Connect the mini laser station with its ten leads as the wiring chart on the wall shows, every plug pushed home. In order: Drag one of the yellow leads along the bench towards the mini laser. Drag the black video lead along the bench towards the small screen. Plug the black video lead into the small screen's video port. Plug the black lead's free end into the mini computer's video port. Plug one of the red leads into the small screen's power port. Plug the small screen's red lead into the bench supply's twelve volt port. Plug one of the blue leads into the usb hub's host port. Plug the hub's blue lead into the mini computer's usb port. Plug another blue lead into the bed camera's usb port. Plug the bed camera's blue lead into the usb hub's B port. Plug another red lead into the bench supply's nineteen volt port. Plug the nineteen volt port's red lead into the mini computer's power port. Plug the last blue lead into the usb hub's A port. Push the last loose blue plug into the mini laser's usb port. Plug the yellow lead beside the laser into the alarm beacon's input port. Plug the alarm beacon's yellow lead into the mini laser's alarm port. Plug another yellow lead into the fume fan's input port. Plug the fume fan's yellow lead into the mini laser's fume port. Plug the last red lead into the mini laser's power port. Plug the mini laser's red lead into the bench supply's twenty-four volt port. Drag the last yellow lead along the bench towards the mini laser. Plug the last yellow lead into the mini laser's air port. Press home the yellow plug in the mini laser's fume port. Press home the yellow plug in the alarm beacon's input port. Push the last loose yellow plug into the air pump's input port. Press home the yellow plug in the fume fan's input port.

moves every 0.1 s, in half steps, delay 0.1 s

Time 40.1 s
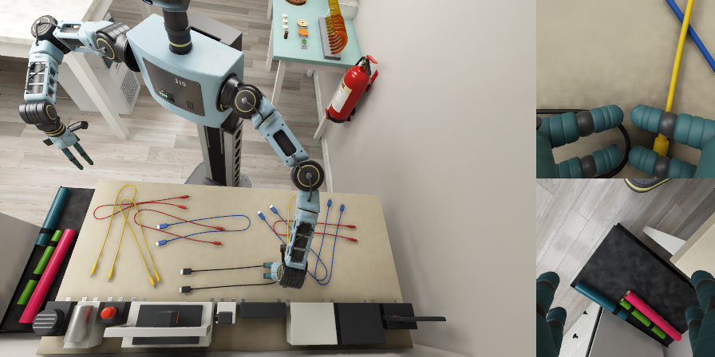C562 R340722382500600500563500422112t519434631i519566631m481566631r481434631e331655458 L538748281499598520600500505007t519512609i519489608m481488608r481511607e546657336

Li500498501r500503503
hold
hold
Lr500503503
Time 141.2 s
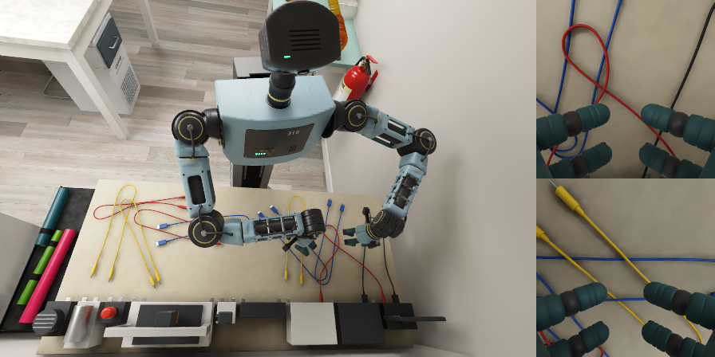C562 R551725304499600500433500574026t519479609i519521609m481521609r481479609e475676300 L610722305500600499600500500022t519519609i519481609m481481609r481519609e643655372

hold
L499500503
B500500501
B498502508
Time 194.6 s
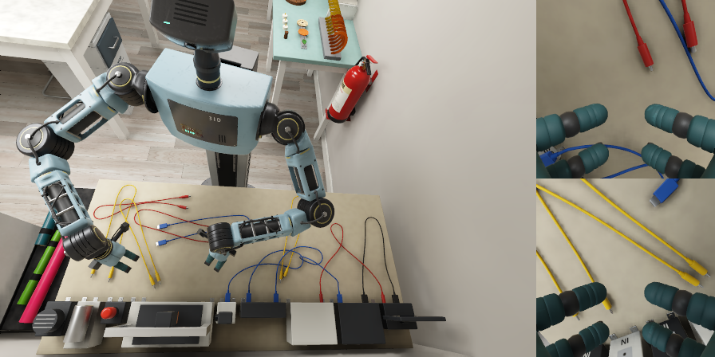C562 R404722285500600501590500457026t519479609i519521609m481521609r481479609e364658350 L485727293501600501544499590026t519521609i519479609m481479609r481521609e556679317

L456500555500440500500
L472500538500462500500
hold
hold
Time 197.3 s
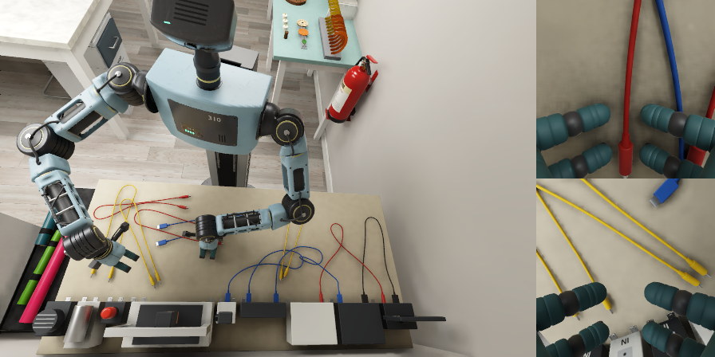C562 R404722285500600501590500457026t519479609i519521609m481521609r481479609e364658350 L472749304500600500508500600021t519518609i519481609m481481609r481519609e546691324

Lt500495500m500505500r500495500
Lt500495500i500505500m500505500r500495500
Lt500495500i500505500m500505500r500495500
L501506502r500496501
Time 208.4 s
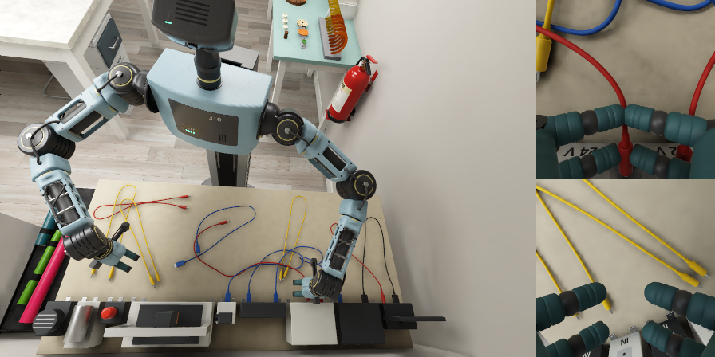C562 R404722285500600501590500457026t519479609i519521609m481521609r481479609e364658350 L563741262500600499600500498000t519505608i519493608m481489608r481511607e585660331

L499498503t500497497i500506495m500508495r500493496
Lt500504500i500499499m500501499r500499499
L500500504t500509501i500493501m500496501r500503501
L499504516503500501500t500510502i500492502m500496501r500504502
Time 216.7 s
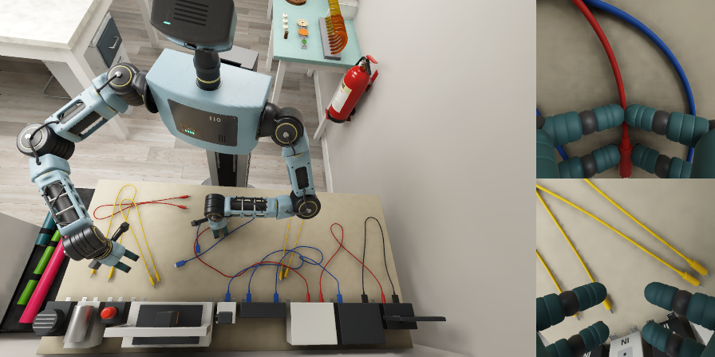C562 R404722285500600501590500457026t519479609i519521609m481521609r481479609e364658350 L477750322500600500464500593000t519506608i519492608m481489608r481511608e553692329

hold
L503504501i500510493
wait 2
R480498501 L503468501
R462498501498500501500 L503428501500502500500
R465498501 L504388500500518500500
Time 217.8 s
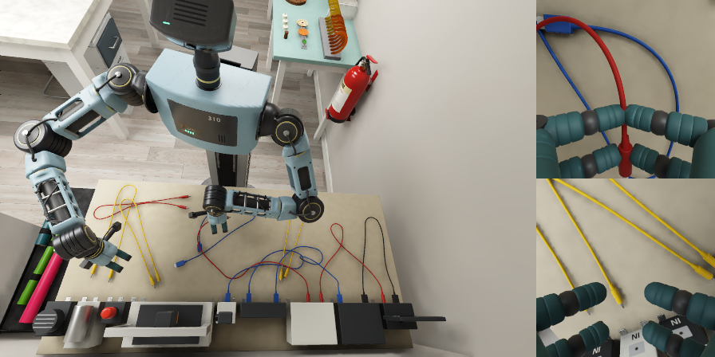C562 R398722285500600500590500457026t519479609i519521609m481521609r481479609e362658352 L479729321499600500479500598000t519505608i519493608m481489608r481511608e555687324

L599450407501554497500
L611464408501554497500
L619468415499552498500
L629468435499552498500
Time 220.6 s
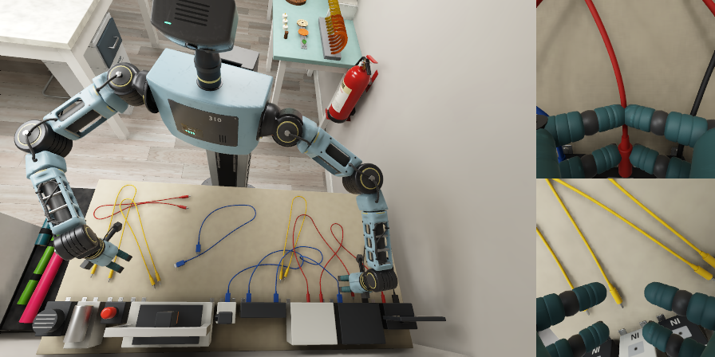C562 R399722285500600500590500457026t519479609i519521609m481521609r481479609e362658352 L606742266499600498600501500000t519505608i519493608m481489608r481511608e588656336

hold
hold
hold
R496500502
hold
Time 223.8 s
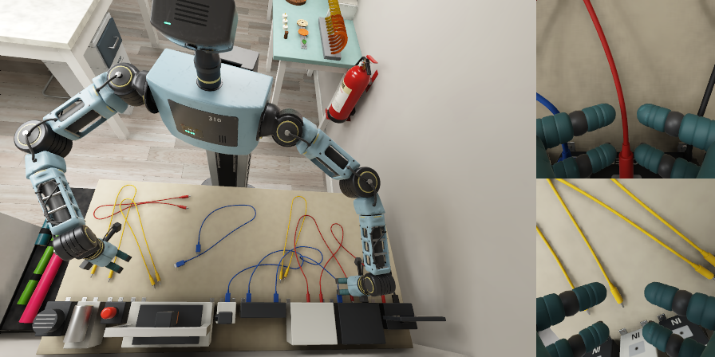C562 R398722285500600500590500457026t519479609i519521609m481521609r481479609e362658352 L604743265500600500600500500015t519516609i519485609m481485609r481515609e587658334

L497498504r500499500
hold
hold
Lt500495500i500505500m500505499r500495499
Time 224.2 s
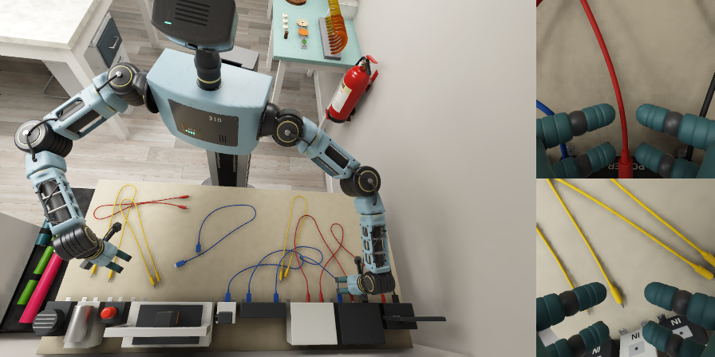C562 R398722285500600500590500457026t519479609i519521609m481521609r481479609e362658352 L604743265500600500600500500014t519515609i519485609m481484610r481515609e587658334

Lr500495500
Lt500495500i500505500m500505500r500495500
Lt500495500i500505500m500505500r500495500
Lt500495500i500505500m500505500r500495500
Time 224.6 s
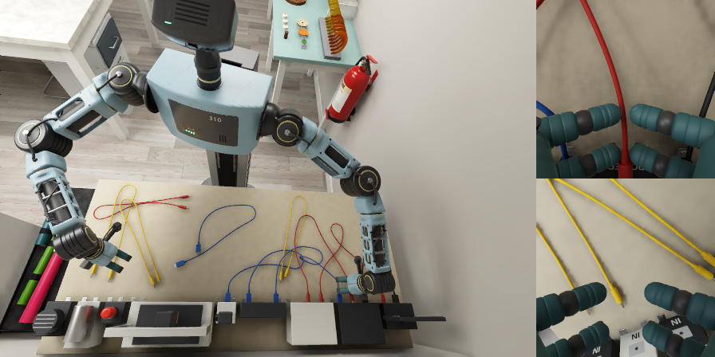C562 R398722285500600500590500457026t519479609i519521609m481521609r481479609e362658352 L604743265499600500600501500003t519509609i519490609m481490609r481510609e587658334

Lt500495500i500505500m500500499r500500499
Lt500495500i500505500m500499499r500501499
L499494503t500494499i500506499m500499499
L501490502t500498498i500503497m500503498r500497498
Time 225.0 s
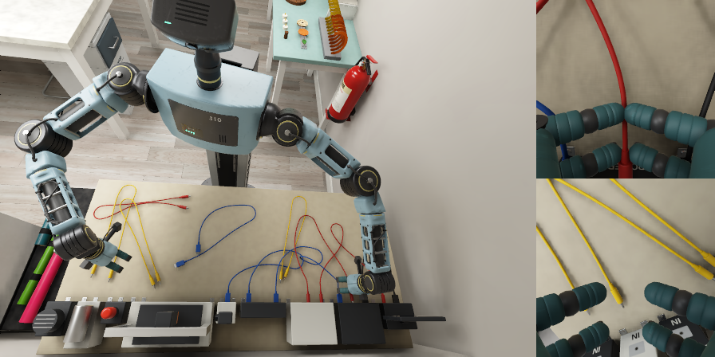C562 R398722285500600500590500457026t519479609i519521609m481521609r481479609e362658352 L604743265499600500600501500000t519506611i519492611m481489609r481511609e587658334

L501490497t500494494i500509492m500509494r500490494
L499494494t500492492i500512489m500512492r500488492
L498496487t500493494i500511492m500510494r500490494
L497498484t500493494i500512491m500511493r500490493
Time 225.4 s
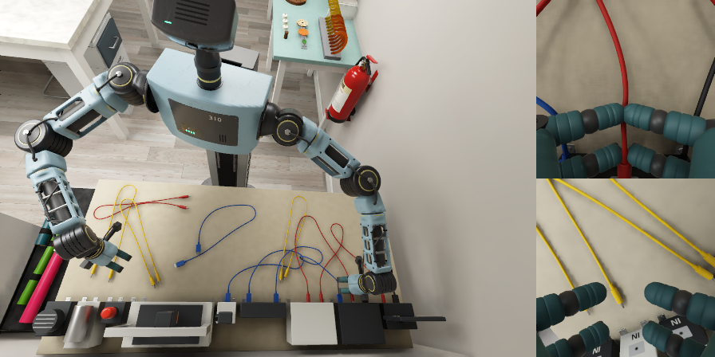C562 R398722285500600500590500457026t519479609i519521609m481521609r481479609e362658352 L605742265499600500600501500000t519505609i519493610m481491608r481508609e587658334

L497498479t500492493i500513489m500512491r500488491
L498498477t500491493i500515488m500514490r500487490
Lt500491492m500514489r500486489
hold
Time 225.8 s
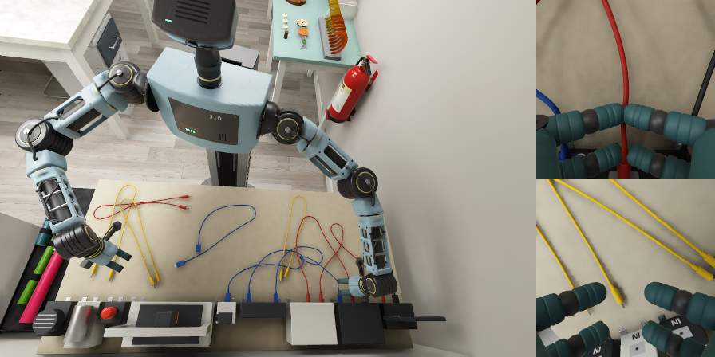C562 R398722285500600500590500457026t519479609i519521609m481521609r481479609e362658352 L605742264500600500600500500000t519505609i519493610m481491609r481508609e585659332

hold
L497498486
hold
hold
R482502504 L497498495e502490499
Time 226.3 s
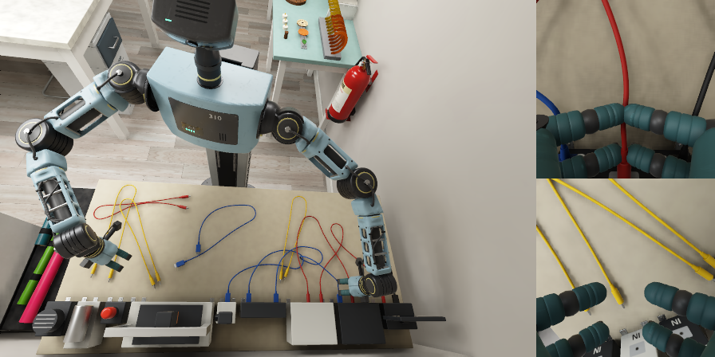C562 R398722286500600500590500457026t519479609i519521609m481521609r481479609e362658352 L605742264500600500600500500000t519505609i519493610m481491609r481508609e585659332

R469502510502500499500 L497498504t500494494i500511490m500511491r500490491
R471502510 L498498505t500504498i500500496m500501497r500501497
R483500506 L497490504t500513500i500489499m500491500r500511500
L496460506t500515501i500486500m500488501r500513501
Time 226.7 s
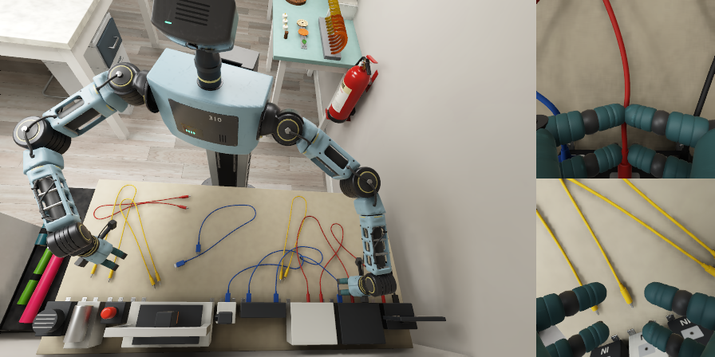C562 R394723287500600500590500457026t519479609i519521609m481521609r481479609e360658354 L605742264500600500600500499000t519507608i519493608m481490608r481509608e586657332

L490426512500502500500t500514501i500486501m500487501r500513501
L457412521500508500500t500506501i500492501m500493501r500507501
L415420526500518500500t500502500i500497500r500502500
L375448527502526499500t500499500
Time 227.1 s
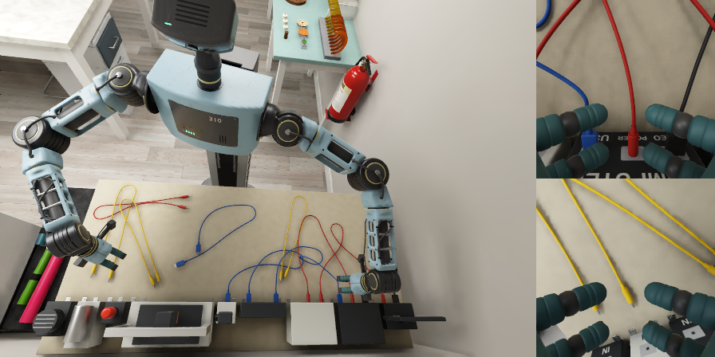C562 R394722287500600501590500457026t519479609i519521609m481521609r481479609e360657355 L601731265500600499600500497027t519522609i519479609m481478609r481522609e590651337

L354474525503532501500
L344492523501534502500m500501500
L341500522502534504500
L342502524501534502500
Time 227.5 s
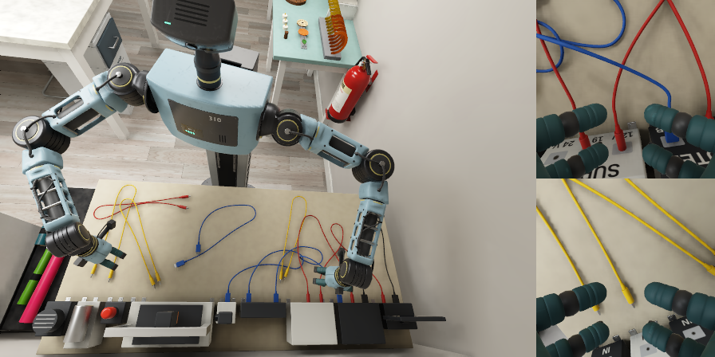C562 R394722287500600501590500457026t519479609i519521609m481521609r481479609e360657355 L576726269501600500598499478026t519521609i519479609m481479609r481522609e593646341

L342500524501536502500
L342500524501536502500
L342500524501534502500
L343500521501534502500e454554447
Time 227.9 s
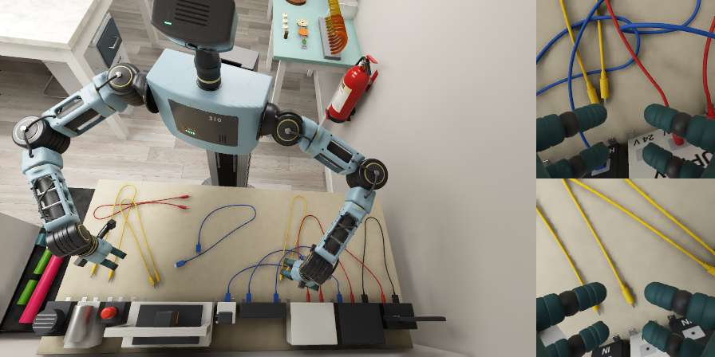C562 R394722287500600501590500457026t519479609i519521609m481521609r481479609e360657355 L549726273501600500591499458026t519521609i519479609m481479609r481522609e590652336

L344500523501534502500e445552442
L344498523499534503500
L344498523498534501500
L346500522498534501500
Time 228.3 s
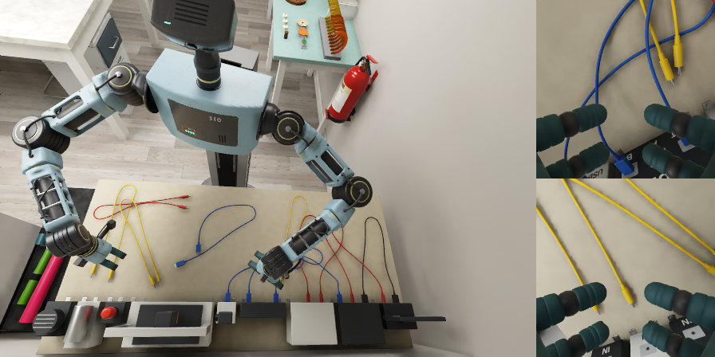C562 R394722287500600501590500457026t519479609i519521609m481521609r481479609e360657355 L521727276500600500580500441026t519521609i519479609m481479609r481522609e581661327

L346500522500534500500
L346500522501534502500
L344500523501536502500
L347500524499536503500
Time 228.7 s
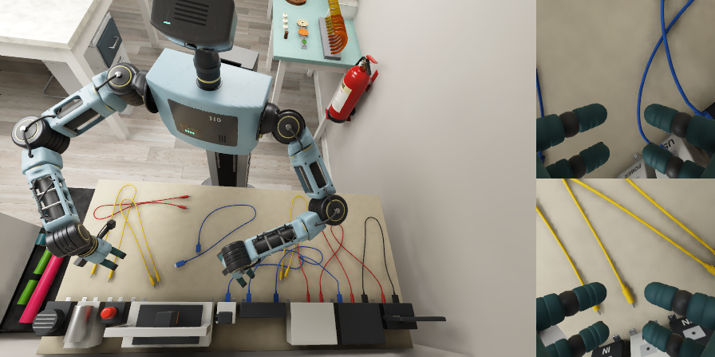C562 R394722287500600501590500457026t519479609i519521609m481521609r481479609e360657355 L494727279501600501566500425026t519521609i519479609m481479609r481522609e564670316

L346498522498534501500
L349498523498534501500
L353500523498532501500
L372500520499528503500
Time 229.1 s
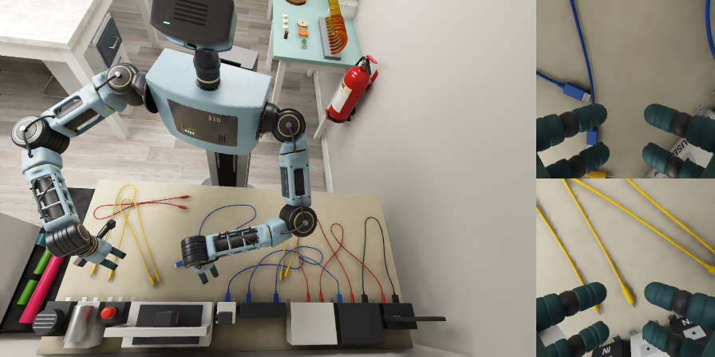C562 R394722287500600500590500457026t519479609i519521609m481521609r481479609e360657355 L467727283501600501549500413026t519521609i519479609m481479609r481522609e542674308

L396498515499522503500
L438498510499514503500
L473498504
hold
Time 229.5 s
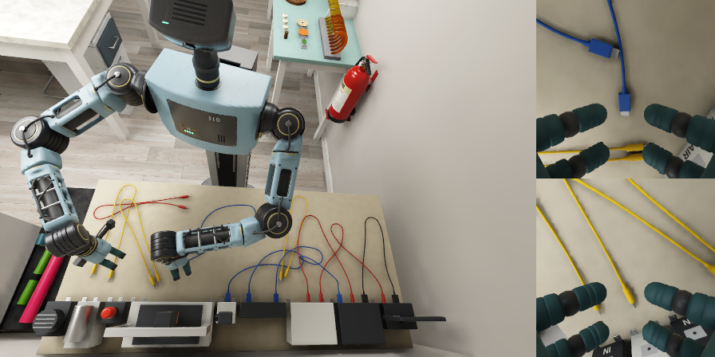C562 R394722287500600500590500457026t519479609i519521609m481521609r481479609e360657355 L450727285501600501538500407026t519521609i519479609m481479609r481522609e523674307

hold
hold
hold
hold
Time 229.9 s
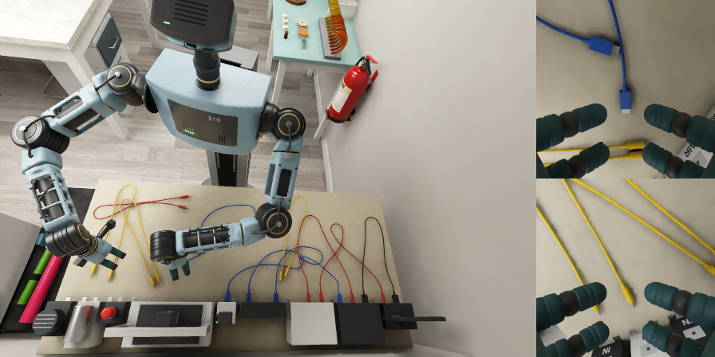C562 R394722287500600500590500457026t519479609i519521609m481521609r481479609e360657355 L449727285500600500537500407026t519521609i519479609m481479609r481522609e523674307

L505500502
R504498503
L505500502
hold
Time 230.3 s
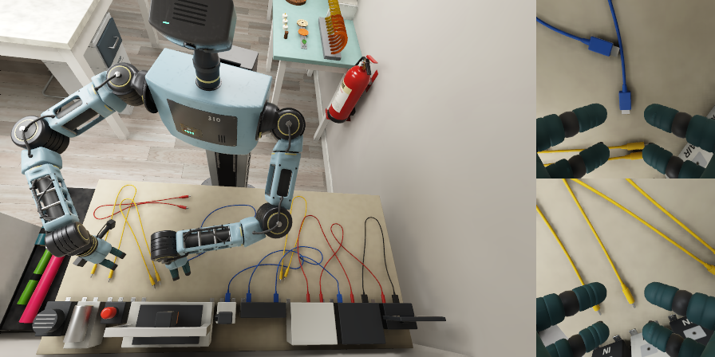C562 R394722287500600500590500457026t519479609i519521609m481521609r481479609e360657355 L450727285500600500537500407026t519521609i519479609m481479609r481522609e523674307

R503498501
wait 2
L507528505500498500500
L512558507498496501500
L515588508498494501500
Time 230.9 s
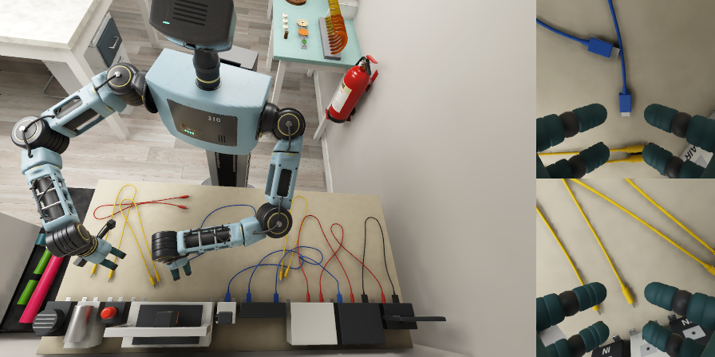C562 R394722287500600500590500457026t519479609i519521609m481521609r481479609e360657355 L450730285500600501538500407026t519521609i519479609m481479609r481522609e524674307

L515600508498494501500
L510592506
L506574504
L504544503
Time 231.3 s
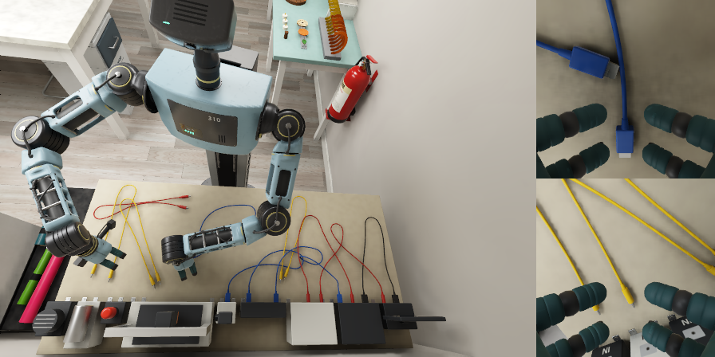C562 R394722287500600500590500457026t519479609i519521609m481521609r481479609e360657355 L452746286500600500541500409026t519521609i519479609m481479609r481522609e524680311

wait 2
Lm500499500
Li500500501
Lt500496501i500504501m500504501r500495501
L504508503
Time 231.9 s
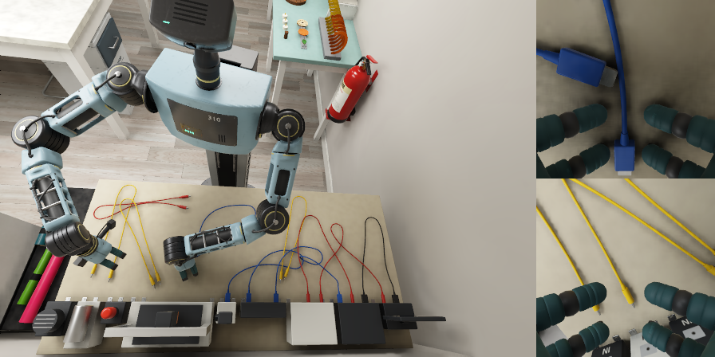C562 R394722287500600500590500457026t519479609i519521609m481521609r481479609e360657355 L452750286500600499541500409026t519521609i519479608m481480608r481521609e523681312

Lt500495501i500504501
Lt500495500i500504500m500505500r500495500
Lt500495500i500504500m500505500r500495500
Lt500496501i500504501
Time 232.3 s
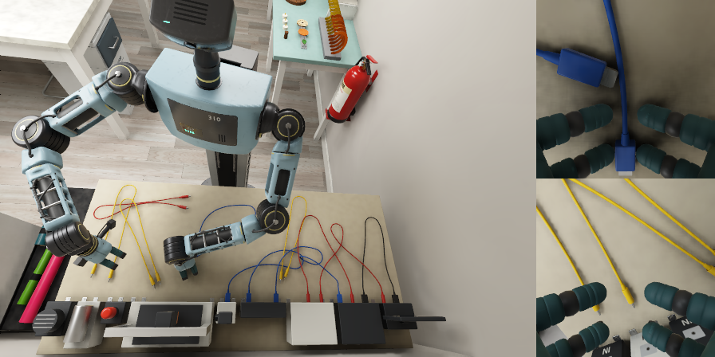C562 R394722287500600500590500457026t519479609i519521609m481521609r481479609e360657355 L452750286500600499541500409016t519515609i519483608m481484609r481516609e523681312

L503508501t500496501i500504501m500499501r500501501
Lt500496501i500504501
Lt500496501i500504501
Lt500496501i500504501
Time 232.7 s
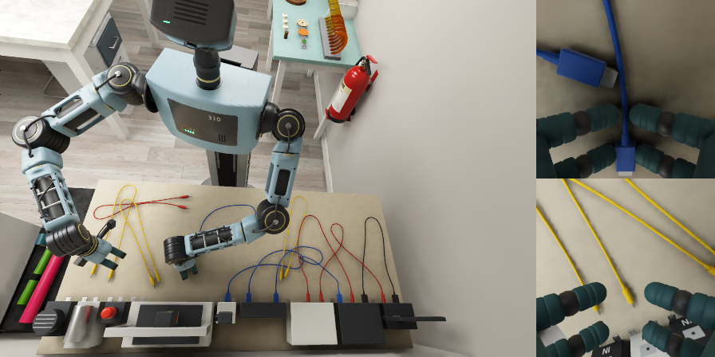C562 R394722287500600500590500457026t519479609i519521609m481521609r481479609e360657355 L452750286500600499541500409005t519510608i519488608m481485608r481515608e523681312

Lt500496501i500504501
Lt500496501i500504501
Lt500495501i500504501
Lt500498498i500503498m500503498r500497498
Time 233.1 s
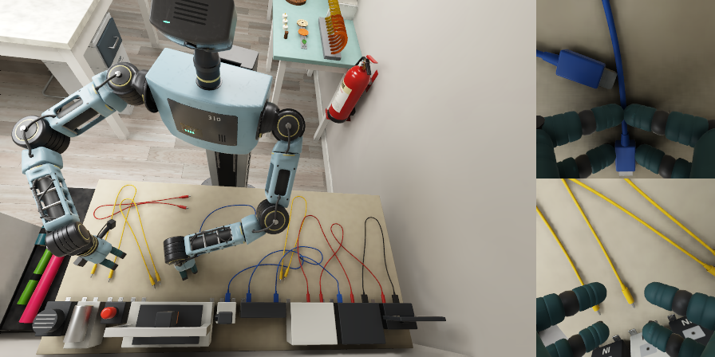C562 R394722287500600500590500457026t519479609i519521609m481521609r481479609e360657355 L452750286500600500541500409000t519506609i519491609m481485609r481515609e523681312

Lt500494494i500510492m500511493r500489493
Lt500490491i500516486m500517487r500483487
Lt500489491i500517486m500518487r500482487
hold
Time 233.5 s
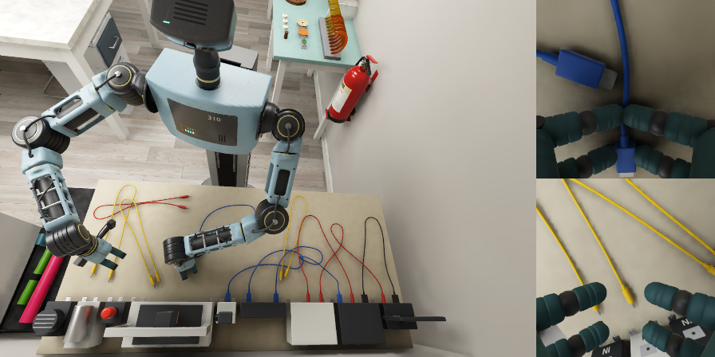C562 R394722287500600500590500457026t519479609i519521609m481521609r481479609e360657355 L452750286500600500541500409000t519505608i519492607m481486607r481514607e523681312

Lr500484488
hold
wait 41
L503464501
L504428503500496500500
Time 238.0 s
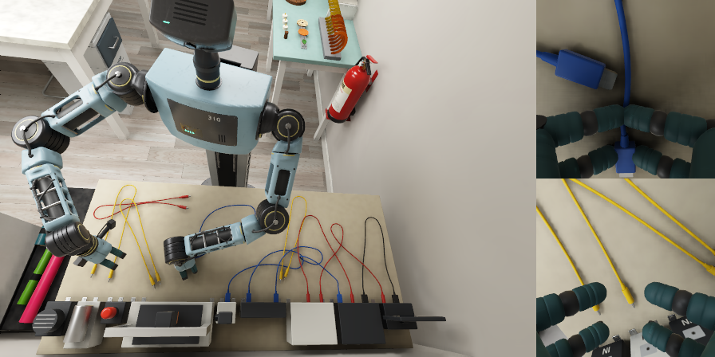C562 R394722287500600500590500457026t519479609i519521609m481521609r481479609e360657355 L452750286500600500541500409000t519504607i519493607m481487607r481513607e523681312

L504388500500480500500
L515376499500462500500
L552390492500446500500
L595420485500440500500
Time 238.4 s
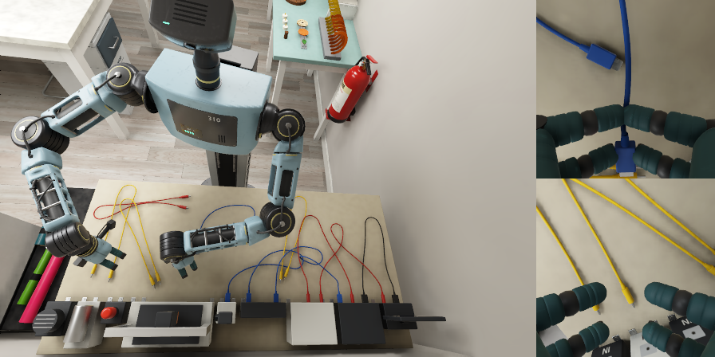C562 R394722287500600501590500457026t519479609i519521609m481521609r481479609e360657355 L454732286499600499553500415000t519504608i519493607m481487608r481513608e527678309

L631460476500438500500
L649488472500438500500
L655506471500438500500
L658512472500436500500
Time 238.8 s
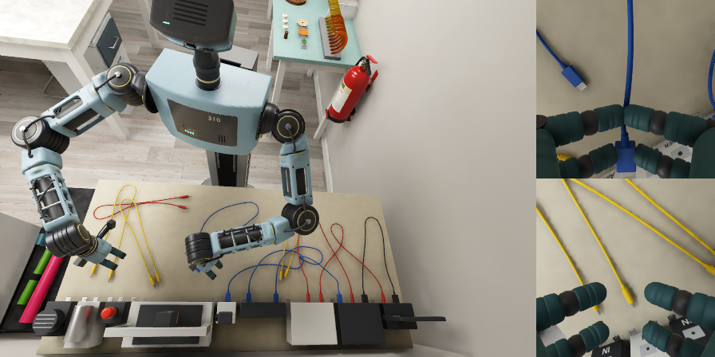C562 R394722287500600501590500457026t519479609i519521609m481521609r481479609e360657355 L478725281499600498583500444000t519504608i519493607m481487608r481513608e550677312

L656516473500436500500
L656516473499438498500
L651520471499440498500
L640524467499444498500
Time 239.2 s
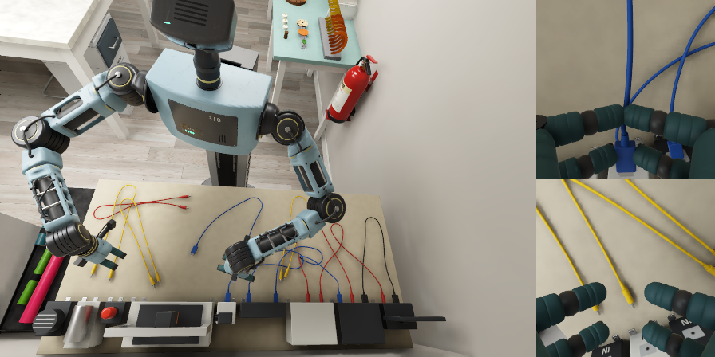C562 R394722287500600500590500457026t519479609i519521609m481521609r481479609e360657355 L502728277499600497597500475000t519504608i519493607m481487608r481513608e565674319

L612540461499458498500
L579554457499474498500
L544560458
L517552467
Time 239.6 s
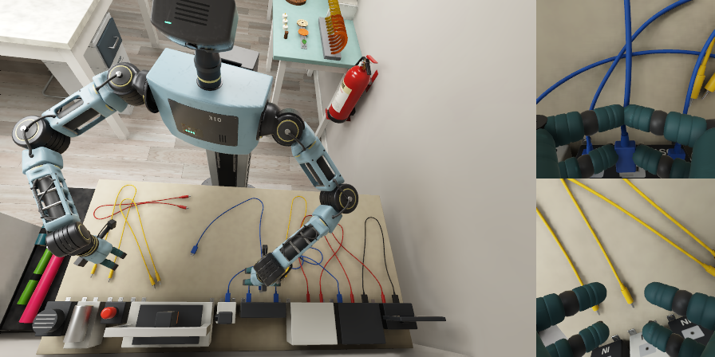C562 R394722287500600500590500457026t519479609i519521609m481521609r481479609e360657355 L521735270500600497600500499000t519504608i519493608m481487608r481513608e575671325

L504532480
L499514494
hold
hold
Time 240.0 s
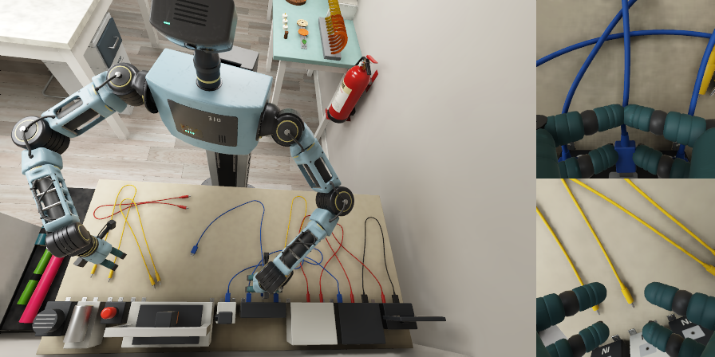C562 R394722287500600501590500457026t519479609i519521609m481521609r481479609e360657355 L523741266500600497600500499000t519504608i519493608m481487608r481513608e572673325

hold
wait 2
L496498502
L496498502
hold
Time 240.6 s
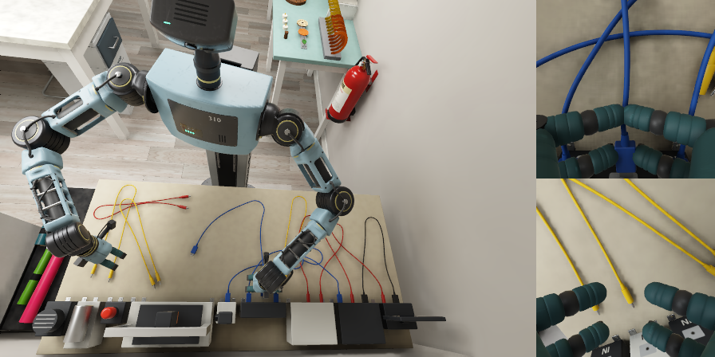C562 R394722287500600501590500457026t519479609i519521609m481521609r481479609e360657355 L522741266500600497600500499000t519504608i519493608m481487608r481513608e572673325

hold
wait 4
L500498500501500502500
L500498496503500501500
L499498494503502501500
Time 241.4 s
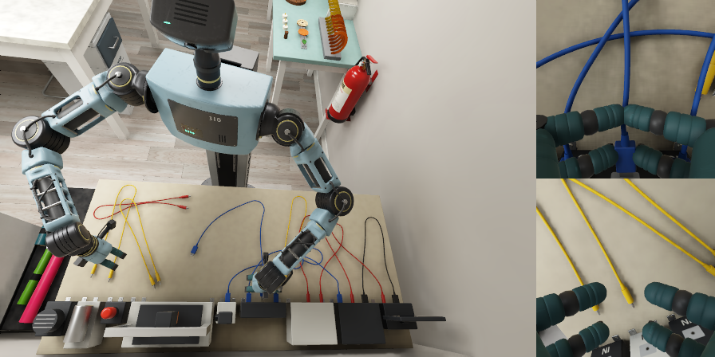C562 R394722287500600500590500457026t519479609i519521609m481521609r481479609e360657355 L522741266500600497600500499000t519504608i519493608m481487608r481513608e572673325

L500500491
L500500491502502499500
L499498489
L499498489500500500500
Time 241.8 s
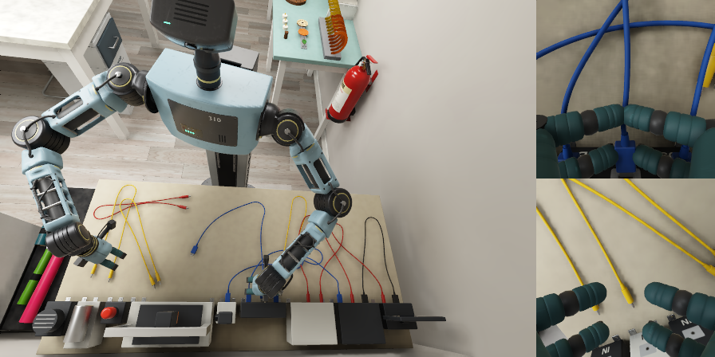C562 R394722287500600500590500457026t519479609i519521609m481521609r481479609e360657355 L522741264500600499600500498000t519504608i519493608m481487608r481513608e570674323

L499498489
L501500488
L502500486
L501500484
